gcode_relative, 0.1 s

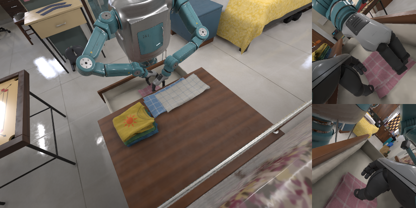R 331 -118 647, 0 1 -100, 0 100 1, 45, tips 15 17 124, 21 77 125, 4 77 125. L 422 -118 647, 0 0 -100, 0 100 0, 46, tips 15 -17 124, 21 -77 126, 4 -77 125. Base. Camera 1053 -409 1430, -55 21 -81, 51 85 -12

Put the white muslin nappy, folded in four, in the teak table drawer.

T1 G91 G1 X-0.2 Y3.5 Z6.1 A0.0 B0.0 C0.0 S45.3
T2 G91 G1 X-0.1 Y3.1 Z6.6 A0.0 B0.0 C0.0 S46.0
